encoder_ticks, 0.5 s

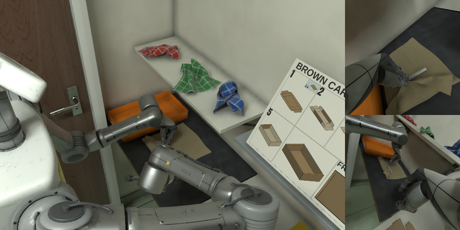R joints 76 36 -89 124 -154 64 -99, 456 46 164, 11 8 -99, 76 63 14, 26, tips 15 29 135, 25 71 135, 7 71 135, -11 72 132. L joints 18 21 -8 94 19 -84 13, 617 340 45, -22 0 -97, -97 2 22, 0, tips 17 -45 136, 27 -55 136, 7 -54 135, -11 -51 131. Torso joints 816. Base. Camera 96 -624 1108, 39 67 -64, 86 -51 -1
2909,2454,1031,3456,300,2776,921,26,15,29,135,25,71,135,7,71,135,-11,72,132,2250,2289,1954,3119,2262,1095,2198,0,17,-45,136,27,-55,136,7,-54,135,-11,-51,131,816,0,0,2048

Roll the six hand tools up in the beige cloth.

2909,2454,1031,3455,300,2776,921,26,15,30,134,26,72,136,7,71,135,-11,72,132,2242,2291,1955,3135,2270,1062,2200,0,20,-65,129,23,-44,132,6,-50,133,-11,-52,131,816,0,0,2048
